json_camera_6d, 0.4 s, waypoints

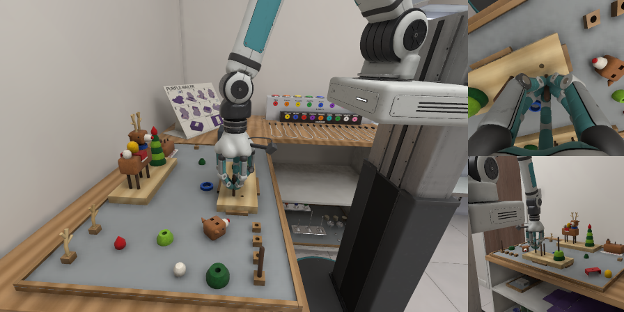R 0 74 601, -1 93 37, -98 5 -17, 8, tips 0 -11 146, 12 -4 147, 7 10 147, -7 9 147, -10 -3 148. Base. Camera 1249, 3 -92 -39
{"arm": {"position": [0.000, 0.074, 0.601], "rotation": [0.181, 0.369, -0.912, -0.983, 0.055, -0.173], "gripper": 0.008, "thumb": [0.000, -0.011, 0.146], "index": [0.012, -0.004, 0.147], "middle": [0.007, 0.010, 0.147], "ring": [-0.007, 0.009, 0.147], "little": [-0.010, -0.003, 0.148]}, "base": [0.000, 0.000, 0.000]}

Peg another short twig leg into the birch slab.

{"arm": {"position": [0.001, 0.074, 0.601], "rotation": [0.181, 0.369, -0.912, -0.983, 0.055, -0.173], "gripper": 0.021, "thumb": [0.000, -0.018, 0.146], "index": [0.017, -0.006, 0.147], "middle": [0.011, 0.015, 0.146], "ring": [-0.011, 0.015, 0.147], "little": [-0.018, -0.006, 0.146]}, "base": [0.000, 0.000, 0.000]}
